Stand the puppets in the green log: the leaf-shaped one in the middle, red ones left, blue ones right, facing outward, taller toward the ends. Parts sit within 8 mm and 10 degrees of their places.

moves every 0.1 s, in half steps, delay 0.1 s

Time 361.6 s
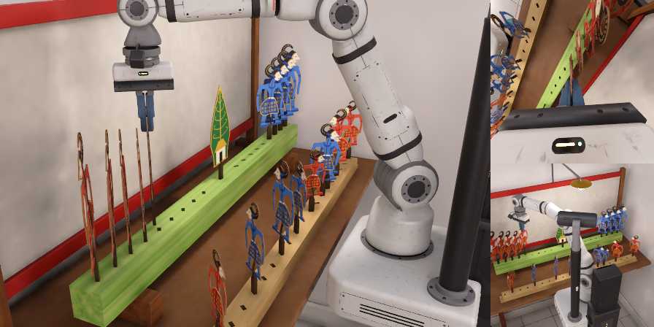C522 R455577492500600500402500481002e548521503

R511502494
R510502493
R506504496
R504506497
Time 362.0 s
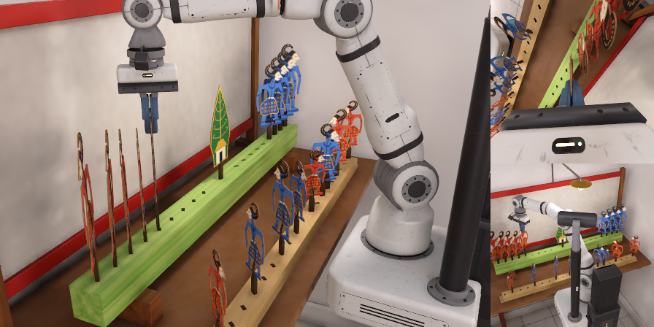C522 R457578491500600500402500481002e550520502

R503508499
R502510501
R502512501
R500512500
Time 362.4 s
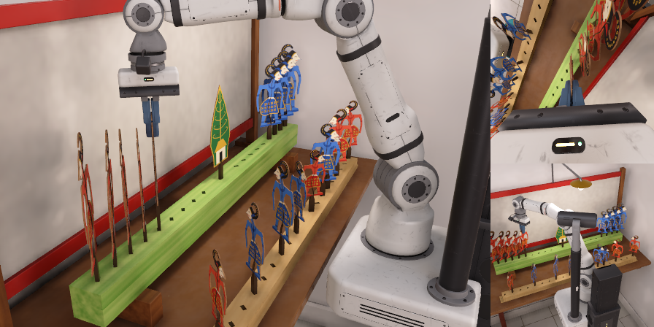C522 R458580490500600500402500481002e550520502

R500510500
R500510500
R500512500
R500512500
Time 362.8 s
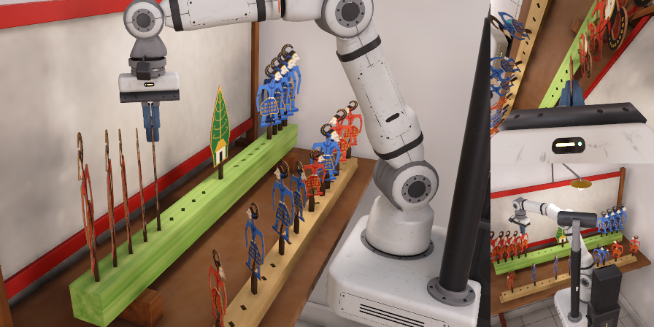C522 R458582490500600500402500481002e550520502

R500512500
R500510500
R500510500
R500510500
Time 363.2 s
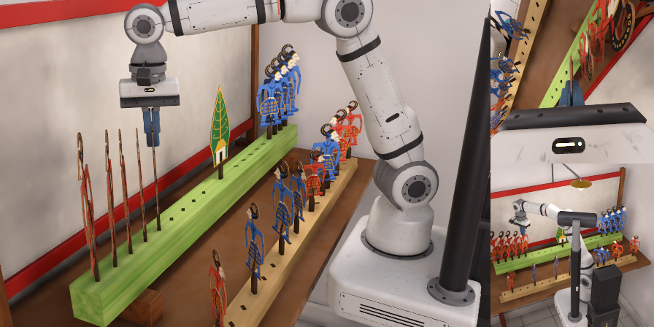C522 R458585490500600500402500481002e550520502

R500512500
R502512501
R500508500
R500502500
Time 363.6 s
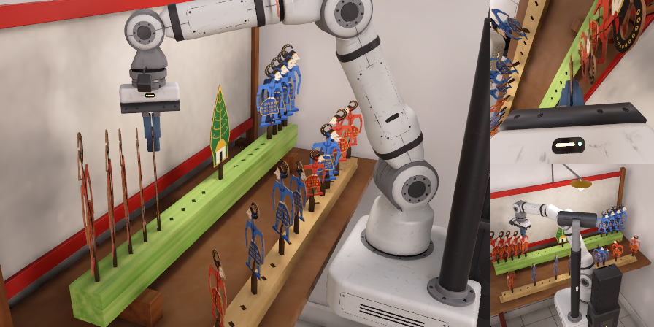C522 R458588490500600500402500481002e550520502

hold
hold
R500500500500500500520
hold
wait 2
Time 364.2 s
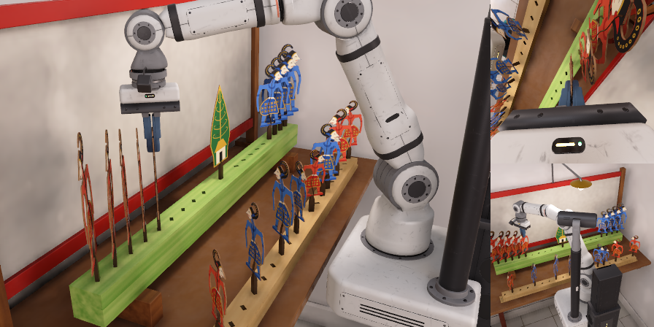C522 R458588490500600500402500481007e550520502

hold
hold
hold
hold
